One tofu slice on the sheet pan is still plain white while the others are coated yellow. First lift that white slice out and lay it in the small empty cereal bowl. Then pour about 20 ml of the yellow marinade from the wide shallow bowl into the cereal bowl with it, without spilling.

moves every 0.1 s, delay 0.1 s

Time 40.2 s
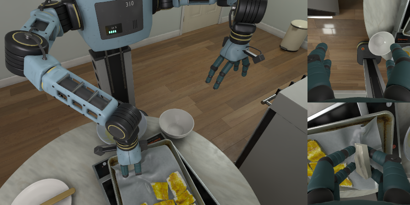C545 R479646325500600500482500598010t519487630i519513630m481513630r481488630e415568362 L559605386500600500414500448111t519566631i519434631m481434631r481566631e568561461

hold
hold
hold
R505499509499500500500
R512500519497500500500
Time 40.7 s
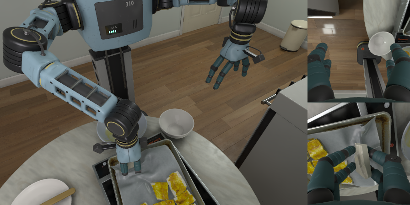C545 R479644326500600500482500598010t519487630i519513630m481513630r481488630e415566362 L559605386500600500414500448111t519566631i519434631m481434631r481566631e569560461

R522500533494500499500
R530500544493500498500
R536499552492500498500
R538500556491500498500
R539500557491499498500
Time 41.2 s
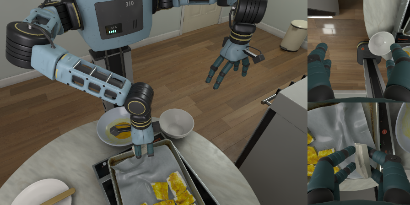C545 R491645342502599490483510598010t519487630i519513630m481513630r481488630e420562364 L559605386500600500414500448111t519566631i519434631m481434631r481566631e569560461

R539501558491499498500e537489513
R539500557491499498500
R539500557491500498500
R539500557491500498500
R539501557491500497500
